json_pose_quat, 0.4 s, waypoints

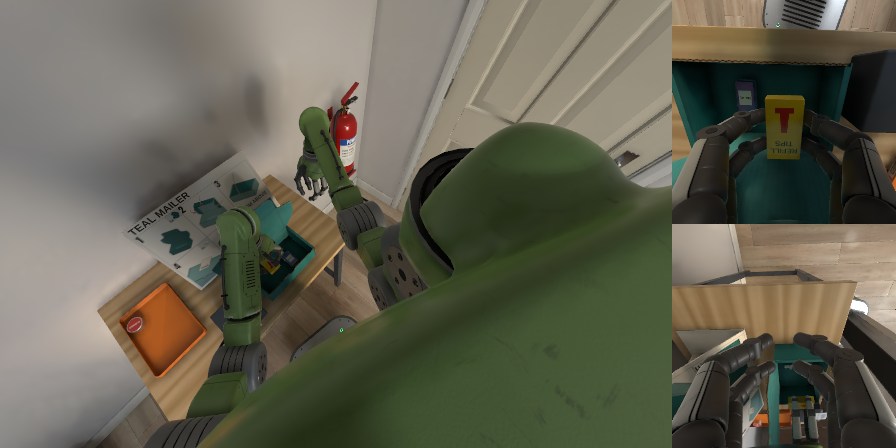R 528 -271 179, -5 20 -98, -98 -22 0, 22, tips 18 -19 147, 18 18 147, -18 19 147, -18 -19 147. L 429 -19 108, 0 0 -100, -22 98 0, 33, tips 18 25 146, 18 -25 146, -18 -25 145, -18 25 146. Base. Camera 86 -42 820, 39 -30 -87, -61 -79 0
{"right": {"position": [0.528, -0.271, 0.179], "rotation": [0.065, -0.775, 0.623, 0.084], "gripper": 0.022, "thumb": [0.018, -0.019, 0.147], "index": [0.018, 0.018, 0.147], "middle": [-0.018, 0.019, 0.147], "ring": [-0.018, -0.019, 0.147]}, "left": {"position": [0.429, -0.019, 0.108], "rotation": [0.000, 0.111, -0.994, 0.000], "gripper": 0.033, "thumb": [0.018, 0.025, 0.146], "index": [0.018, -0.025, 0.146], "middle": [-0.018, -0.025, 0.145], "ring": [-0.018, 0.025, 0.146]}, "base": [0.000, 0.000, 0.000]}

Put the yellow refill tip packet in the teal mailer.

{"right": {"position": [0.528, -0.270, 0.179], "rotation": [0.064, -0.775, 0.623, 0.084], "thumb": [0.018, -0.020, 0.147], "index": [0.018, 0.019, 0.147]}, "left": {"position": [0.427, -0.019, 0.062], "gripper": 0.019, "thumb": [0.018, 0.010, 0.141], "index": [0.018, -0.001, 0.138], "middle": [-0.018, -0.003, 0.138], "ring": [-0.018, 0.002, 0.138]}}
